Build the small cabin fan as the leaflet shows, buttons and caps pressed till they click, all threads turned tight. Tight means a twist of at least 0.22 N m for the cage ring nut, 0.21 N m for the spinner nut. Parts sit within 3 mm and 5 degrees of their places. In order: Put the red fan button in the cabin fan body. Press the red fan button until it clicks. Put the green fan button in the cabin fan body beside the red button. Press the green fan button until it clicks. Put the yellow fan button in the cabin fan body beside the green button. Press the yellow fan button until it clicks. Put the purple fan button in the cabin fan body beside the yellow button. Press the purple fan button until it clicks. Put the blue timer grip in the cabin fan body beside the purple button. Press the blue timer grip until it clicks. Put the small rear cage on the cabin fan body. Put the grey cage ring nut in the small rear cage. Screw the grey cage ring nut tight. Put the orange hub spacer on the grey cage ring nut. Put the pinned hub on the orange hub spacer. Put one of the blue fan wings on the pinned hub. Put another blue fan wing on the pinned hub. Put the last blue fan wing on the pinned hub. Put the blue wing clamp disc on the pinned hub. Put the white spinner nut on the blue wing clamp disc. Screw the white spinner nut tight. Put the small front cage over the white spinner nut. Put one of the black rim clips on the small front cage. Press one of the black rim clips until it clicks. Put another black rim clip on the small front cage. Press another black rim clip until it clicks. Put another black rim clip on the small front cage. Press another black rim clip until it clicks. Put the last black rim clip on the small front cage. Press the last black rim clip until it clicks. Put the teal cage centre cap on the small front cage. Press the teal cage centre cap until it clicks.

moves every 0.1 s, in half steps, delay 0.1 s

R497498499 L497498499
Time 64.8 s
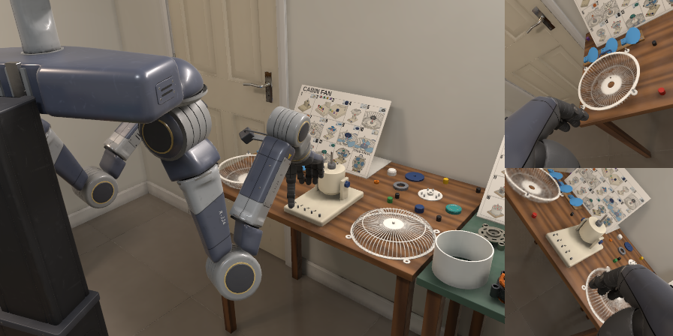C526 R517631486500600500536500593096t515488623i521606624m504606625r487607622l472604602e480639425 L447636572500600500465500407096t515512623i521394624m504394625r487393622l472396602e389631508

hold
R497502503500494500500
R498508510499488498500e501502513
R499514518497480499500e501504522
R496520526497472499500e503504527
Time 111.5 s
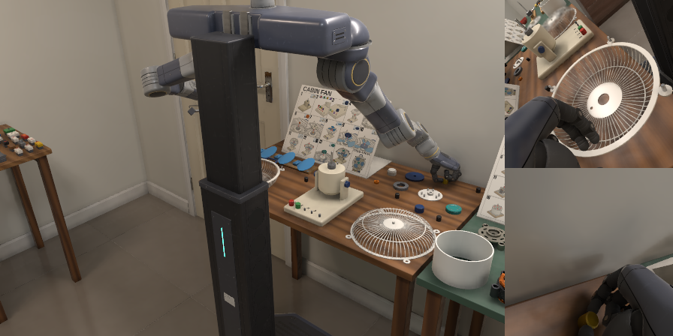C526 R662701611507600499599493488005t518532606i518560608m507544565r490540558l479540552e593622551 L464679664500600500429500571026t515474625i524433625m506433625r491460566l479461560e412596626

R498500496
Rr499501499
hold
hold
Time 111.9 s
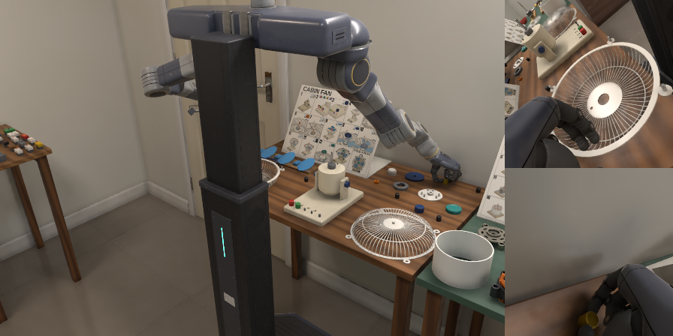C526 R662701610507600499599493488005t518532606i518560608m507545564r490542557l478541552e593622551 L464679664500600500429500571026t515474625i524433625m506433625r491460566l479461560e412596626

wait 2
Re490504507
Re484508509
Re484506509
R498492495
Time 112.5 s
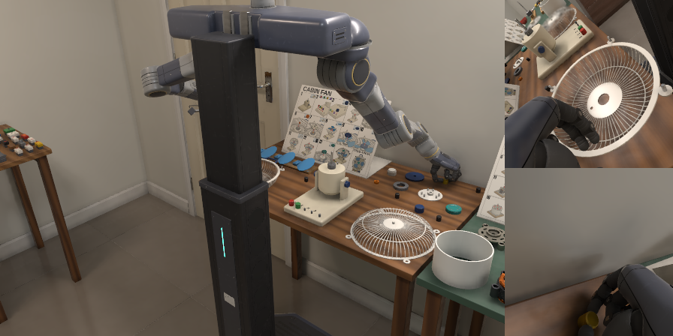C526 R662701610507600499599493488005t518532606i518560608m507545564r490542557l478541552e590623552 L464679664500600500429500571026t515474625i524433625m506433625r491460566l479461560e412596626

R495476489500498500500
R486466478
R463468461500496500500t499503499i501494497r500501499e463550440
R442472447t499504498i501493496
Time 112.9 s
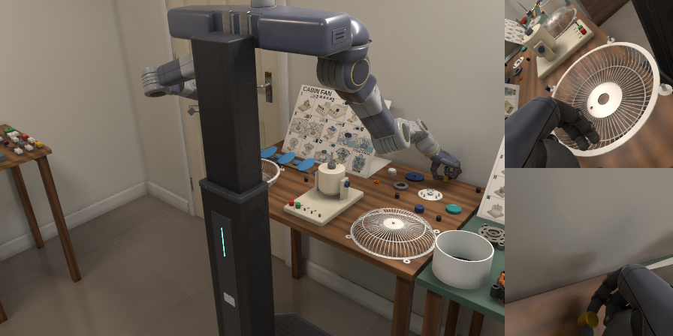C526 R659696607507600499599493490005t518532606i518560608m507545564r490542557l478541552e586631543 L464679664500600500429500571026t515474625i524433625m506433625r491460566l479461560e412596626

R422474436500496500500t499506498i501492496m500500499r500501499l500501499
R408476436500494500500t500507496i502491495
R401480439500494500500t500508496i502490495
R398482442498494501500
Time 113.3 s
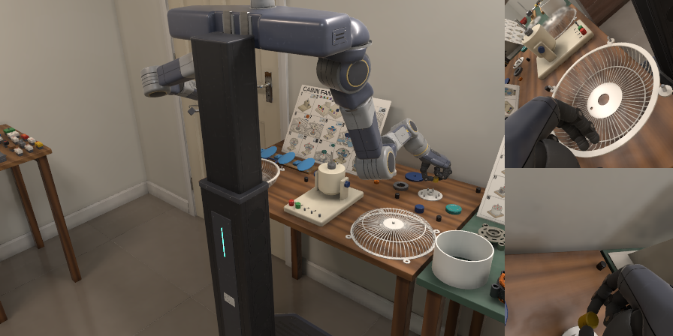C526 R642691594507600500600493493005t518532606i518560608m507545563r490543556l478542551e567642526 L464679663500600500429500571026t515474625i524433625m506433625r491460566l479461560e412596626

R397484445498494501500
R397486449500494500500i502490494
R394486453500494500500
R391484456
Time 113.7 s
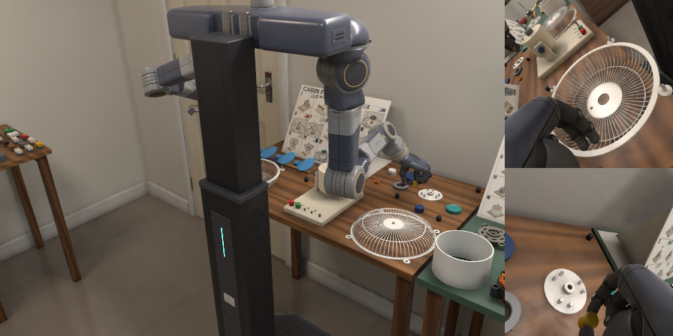C526 R617686581507600500600493498005t518532606i518560608m507545563r490543556l478542551e542643515 L464679664500600500429500571026t515474625i524433625m506433625r491460566l479461560e412596626

R390486459498496501500
R390488463499494503500e401466454
R390488468501494502500
R390486470500496500500
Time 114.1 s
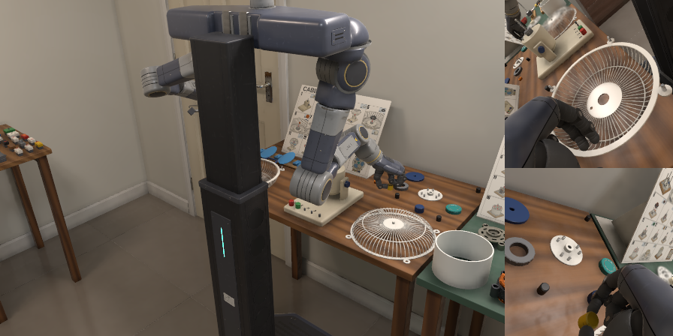C526 R592683573507600500600493502005t518532606i518560608m507545563r490543556l478542551e521636505 L464679664500600500429500571026t515474625i524433625m506433625r491460566l479461560e412596626

R388488473500496500500
R387490476500496500500
R386492480500496500500
R388496484498496501500
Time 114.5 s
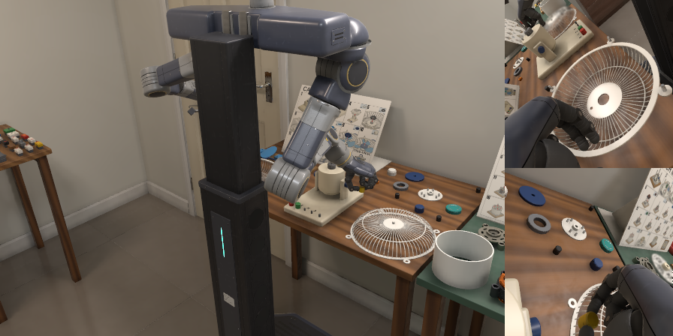C526 R567681568507600501600493505005t518532606i518560608m507545563r490543556l478542551e509625492 L464679663500600500429500571026t515474625i524433625m506433625r491460566l479461560e412596626

R388498488499496503500
R390502494501496502500e495478469
R401506498500496500500e501488482
R415512500500496500500
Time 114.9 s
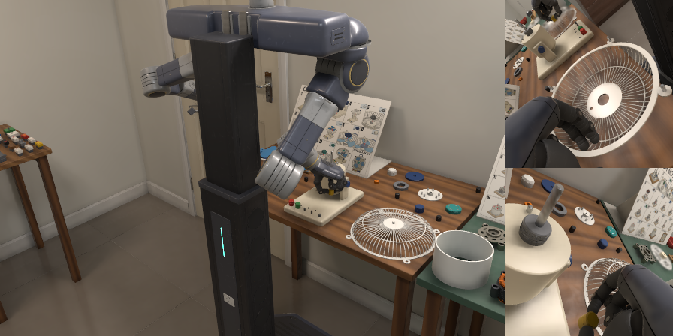C526 R546681566507600501599493508005t518532606i518560608m507545563r490543556l478542551e508619485 L464679663500600500429500571026t515474625i524433625m506433625r491460566l479461560e412596626

R431518502i502490495e503506503
R446524502501498502500t500505497i501493496r500501499e522524506
R468526501t500504498i501494497e529528507
R485524500499498503500t500503498i500495497e518518507
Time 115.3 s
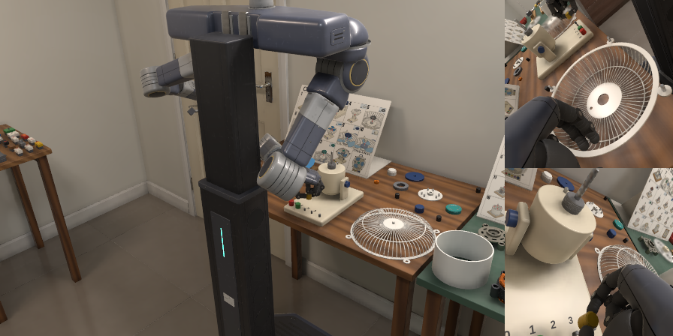C526 R532685566507600501599493510005t518532606i518560608m507545563r490543556l478542551e511623486 L463679663500600500429500571026t515474625i524433625m506433625r491460566l479461560e412596626

R496514500
Rr500500501
R500500500500500500500m500500501
hold
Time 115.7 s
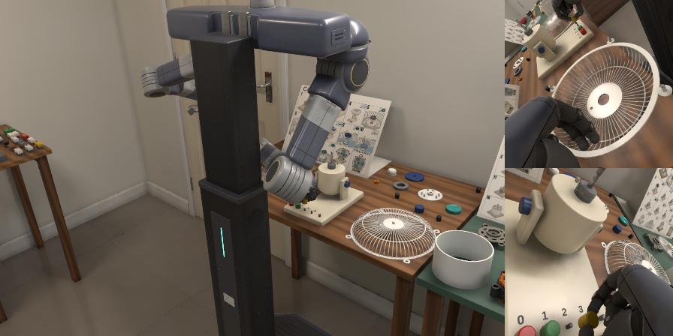C526 R530687566506600500599494510005t518532606i518560608m507545563r490543556l478542551e512624486 L464679663500600500429500571026t515474625i524433625m506433625r491460566l479461560e412596626

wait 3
R502500499
hold
R502500499
hold
hold
R498514505
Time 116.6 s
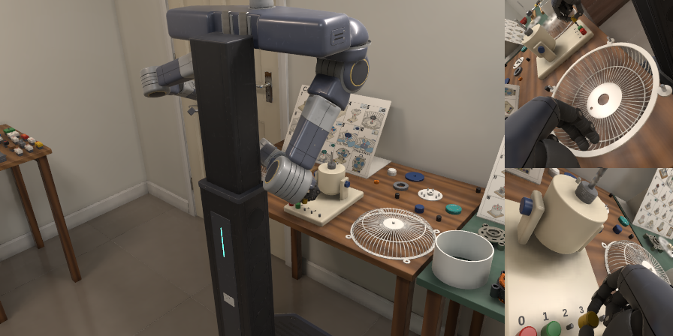C526 R530687567506600500599494510005t518532606i518560608m507545564r490543557l478542551e512624487 L464679663500600500429500571026t515474625i524433625m506433625r491460566l479461560e412596626

R496528511
R501524506
R504514500
R507510495
